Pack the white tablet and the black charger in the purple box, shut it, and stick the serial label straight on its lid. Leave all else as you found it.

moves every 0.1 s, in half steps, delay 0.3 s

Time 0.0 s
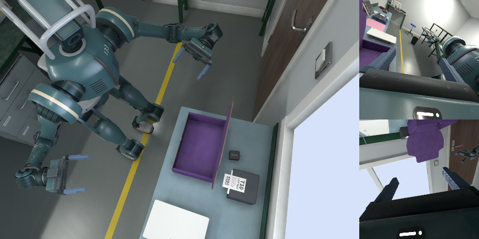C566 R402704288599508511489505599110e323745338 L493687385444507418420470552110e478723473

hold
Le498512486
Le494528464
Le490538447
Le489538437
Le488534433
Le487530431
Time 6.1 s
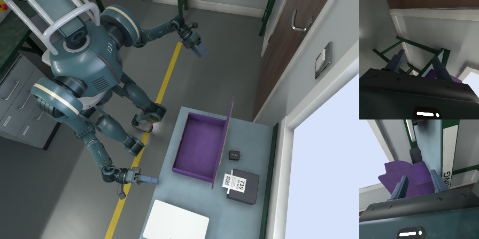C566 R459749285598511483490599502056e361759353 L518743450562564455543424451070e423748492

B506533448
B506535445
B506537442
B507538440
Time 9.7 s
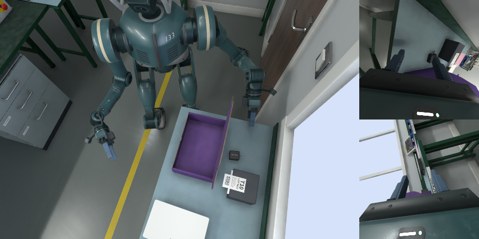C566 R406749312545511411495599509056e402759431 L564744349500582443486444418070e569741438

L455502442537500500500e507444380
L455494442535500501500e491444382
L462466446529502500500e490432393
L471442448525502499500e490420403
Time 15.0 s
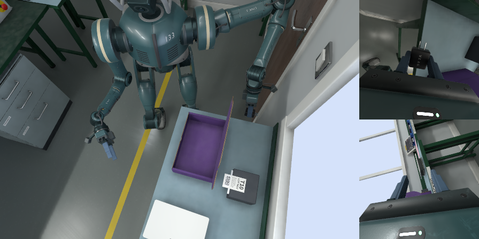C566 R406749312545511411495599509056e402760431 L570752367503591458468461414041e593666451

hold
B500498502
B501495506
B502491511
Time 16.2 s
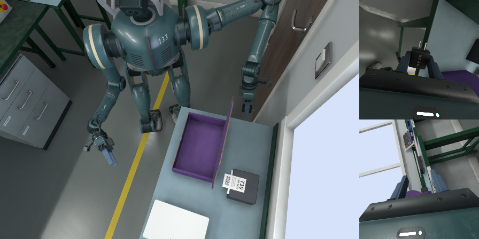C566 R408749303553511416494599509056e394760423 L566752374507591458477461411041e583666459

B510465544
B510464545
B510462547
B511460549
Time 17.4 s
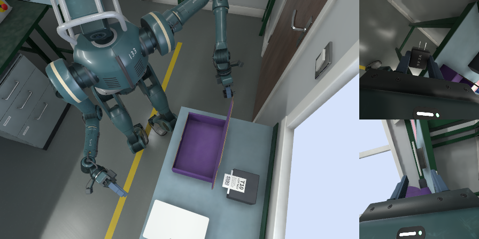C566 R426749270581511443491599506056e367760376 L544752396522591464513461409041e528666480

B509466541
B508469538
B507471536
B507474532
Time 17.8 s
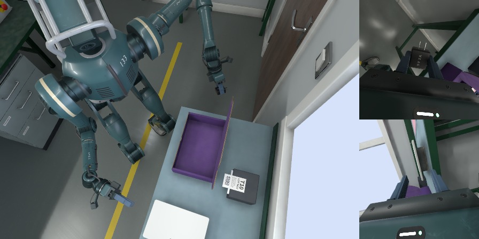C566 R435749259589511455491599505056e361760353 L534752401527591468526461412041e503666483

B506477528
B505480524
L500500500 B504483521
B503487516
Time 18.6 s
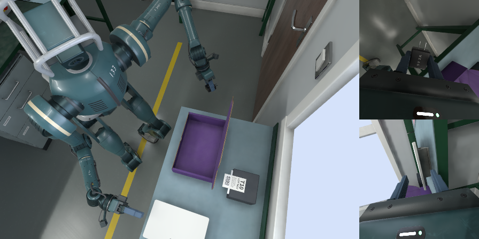C566 R446749251594511468490599503056e359760333 L524752405532591472538461416041e481666481

hold
hold
hold
R527492493
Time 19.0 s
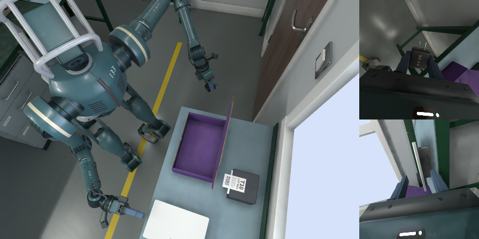C566 R447749251594511469490599503056e360760332 L524752406532591472539461416041e480666481

R553484488500498500500
R564488483
R555500483
R535504491
hold
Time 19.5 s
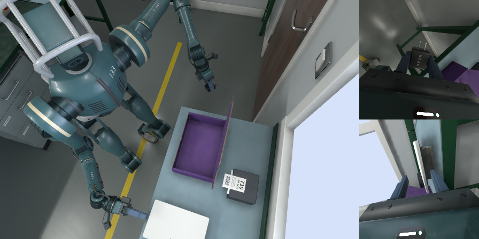C566 R452748249595510469490599503056e363760329 L524752406532591472539461416041e480666481

hold
hold
R499500498
R499500498500500500460
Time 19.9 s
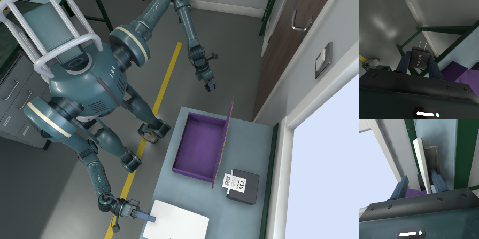C566 R459748247595510470490599503056e368760326 L523752406532591472539461416041e480666481

R500500500500500500460
R500500500500500500460e505500505
R500500500500500500460
R500498500500500500465
hold
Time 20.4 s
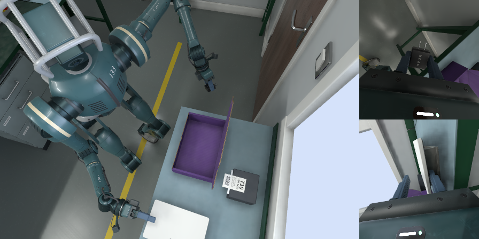C566 R459748247595511470490599503044e368760325 L524752406532591472539461416041e480666481

hold
hold
R500498500
R494470502
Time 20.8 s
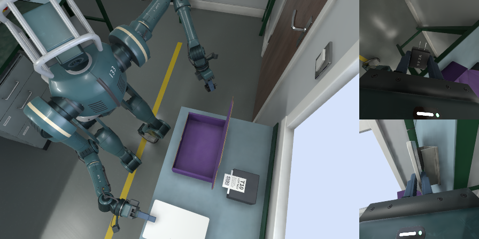C566 R459748247595510469490599503008e369760326 L524752406532591472539461416041e480666481

R485438504
R461410511e493500496
R446404521496498493500e482500501
R444414532498492494500
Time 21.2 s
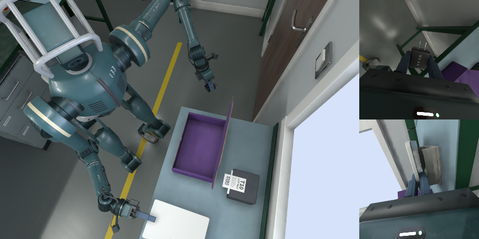C566 R459745247594513470488599504008e369760325 L524752405532591472539461416041e480666481

R459430540498482494500
R487458545498472494500
R511484549496466495500
R524500551499462496500e494496477
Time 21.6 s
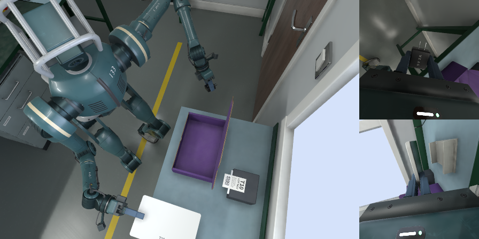C566 R448728252596513473487599504008e363760322 L524752406532591472539461416041e480666481

R524502551499462498500e501496475
R524500551499462498500
R524500551499462496500
R522502550499462496500
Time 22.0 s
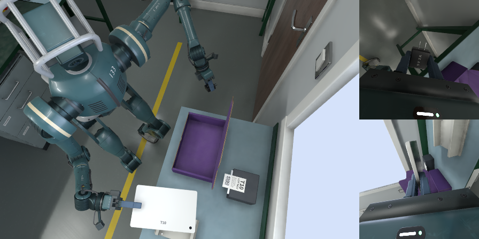C566 R450725263599513499487599500008e361758315 L524752406532591472539461416041e480666481

R520502551499462498500
R520502551501462498500
R520502551501462498500
R519502549501464498500e530494479
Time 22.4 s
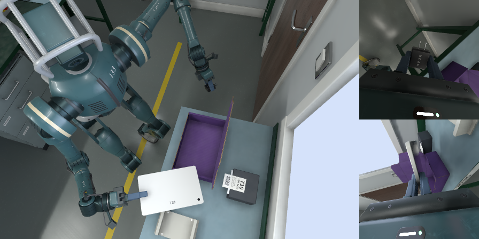C566 R455726273595514526487599496008e362757308 L524752406532591472539461416041e480666481

R518500551501462498500e534494480
R518500551501462498500e536492480
R518502549501462498500
R517502547501462498500
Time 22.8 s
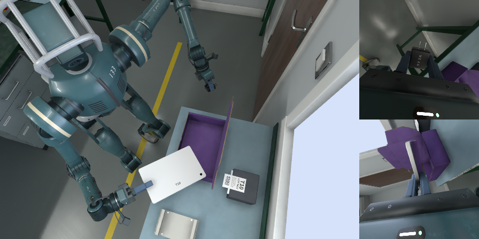C566 R458727282586515549487599493008e366755303 L524752406532591472539461416041e480666481

R514502544501464498500
R510500528501478498500
hold
hold
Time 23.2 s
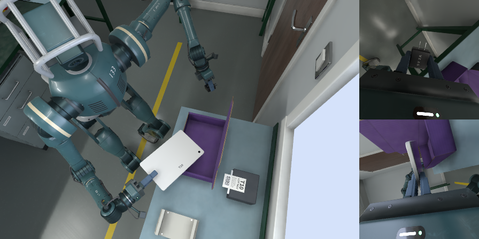C566 R462728293568515571490599489008e373753298 L524752406532591472539461416041e480666481

hold
R500498500504500499500 B500499504
B501494515
B503488532
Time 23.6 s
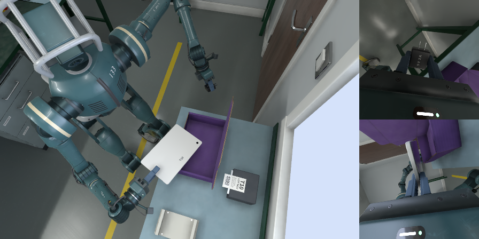C566 R463728296561515578491599488008e376752296 L524752406532591472539461416041e480666481

B506482549
B507478561
B508474569
B508473572
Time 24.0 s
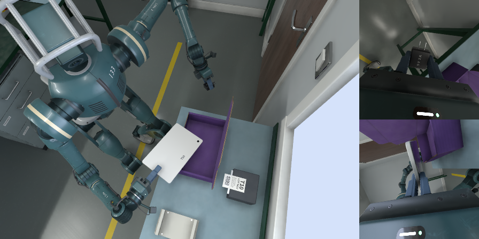C566 R467729298556515581491599487008e382752291 L520752410533591474544461419041e470666484

B508474569
B507477563
B506481553
B505486539
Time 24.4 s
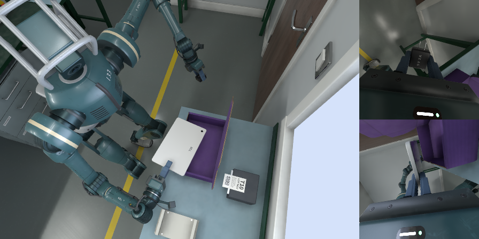C566 R477729303541515590493599486008e393752283 L510752423537591480557461428041e451666487

B503492522
hold
hold
hold
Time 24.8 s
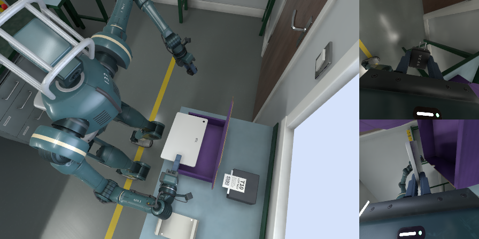C566 R486729309526515595496599485008e407752275 L499752433540591487568461438041e429666486

hold
hold
R536500488500500500500
R572506474
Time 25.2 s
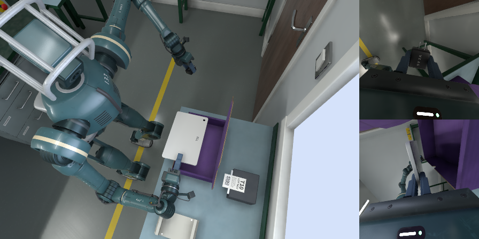C566 R486729310526515595496599485008e406752275 L499752434540591487568461438041e429666487

R584512473498502501500
R569522481496504501500
R542524495492502500500
R518528504490500503500
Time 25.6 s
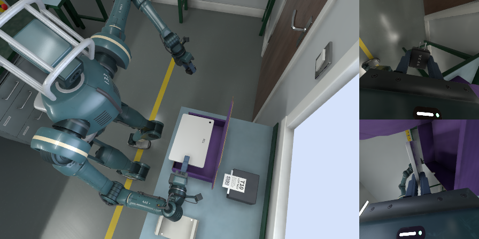C566 R497730306525518595495598483008e416747273 L499752434540591487568461438041e429666487

R504528507490500503500
R502526508490500503500
R503524510492500502500e501504510
R503520512494500502500
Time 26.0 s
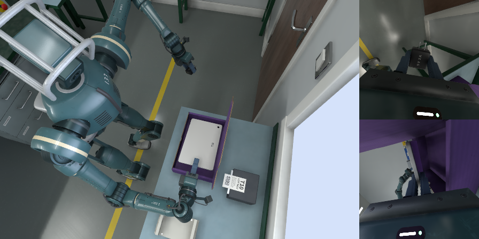C566 R503736306526527593493596475008e419745272 L499752434540591487568461438041e429666487

R504518514498500501500
R503514512500500500500
R502508508
hold
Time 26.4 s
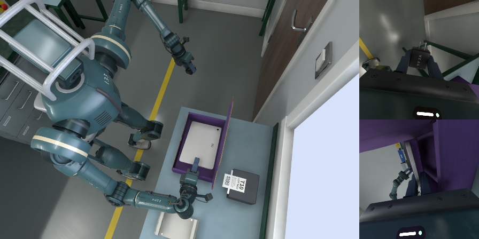C566 R504741308525533591491594468008e420745273 L499752434540591487568461438041e429666487

hold
R498498501
R499498502500500500540 L501498498499502498500
R501490504496500501540 L505494488502514493500
R502480508488500503540 L511490478505528488500
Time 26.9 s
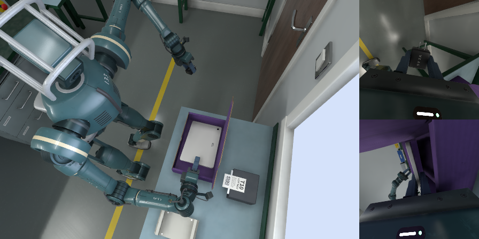C566 R504743309526533591491594468008e419745274 L499752434540591487568461438041e429666487

R502480508479500506540 L515488471506534484500
R502488508471500508540 L516486469504534482500
R502496508468500511540 L514486467504536482500
R503500510464500512540 L514486469506536484500
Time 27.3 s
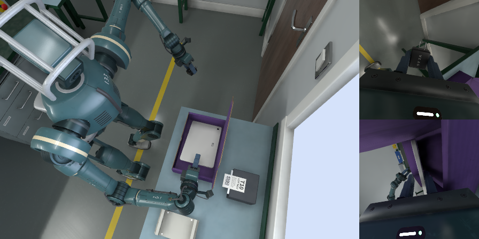C566 R504740310525539589490592463030e420745273 L500751431543589484558459429041e430666487

R503502510463500510533 L514486469506534484500
R502504508463500510500e531476498 L515486471506534484500
R502512506463500510500 L512488470504536484500
R502518506464500512500 L512488470504536484500
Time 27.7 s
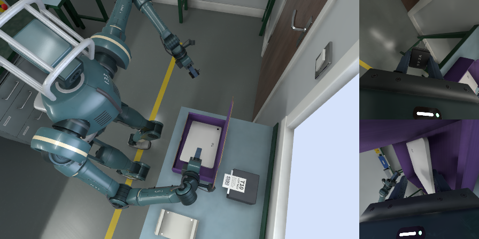C566 R505740313521563575483578439071e426739269 L504748423549583474529457415041e431668487

R501526502462500512500e526470489 L512486470504534482500
R499534496461498511500e522468484 L512486470505534482500
R498540494463500510500e520472490 L512486470506534484500
R498542494464500512500 L512488470506534484500
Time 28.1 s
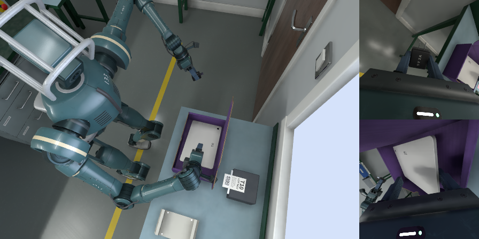C566 R505743314517580558478560423086e431735269 L507746418550579465505457410041e432670487

R498540494467500509500e521478501 L512486470506536484500
R498536494471500508500e517478495 L512488470504536482500
R498530494477500506500e514484498 L512486470504534482500
R499524496483500505500 L511486470506534484500
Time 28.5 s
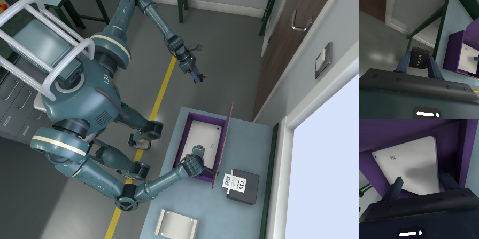C566 R505752313509594532474533409086e436728267 L510743411549575455474463411041e435674487

R499516498488500503500 L511488470506536484500
R499506498492500502500 L511488470506536484500
R499484496 L511488470505536482500
R498458494e510474485 L511486470505534482500
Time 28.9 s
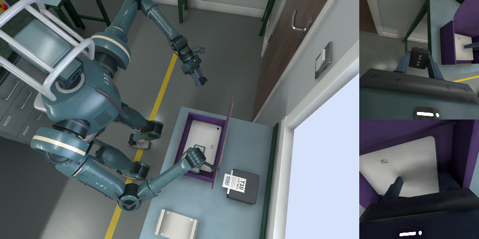C566 R505758311506598519473520406086e438726268 L512740404545571446449471419041e437679486

R497426488e516446467 L511486470505534482500
R495408481e519424455 L509488471506536484500
R494396479505506503500e516412452 L509488471506536484500
R493400481508512506500e511412456 L509488473506534484500
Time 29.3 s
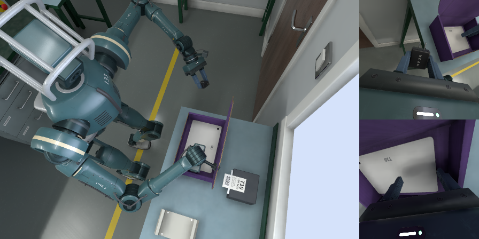C566 R504750310505598517473518405086e440721265 L515737398539568438427481434041e441687485

R494418485513520511500e506428467 L511488470505534482500
R495442489518526514500e498452476 L511488470504536484500
R495458491521528515500e495468481 L511488470506536484500
R496464493521528515500e494480485 L509488473506534484500
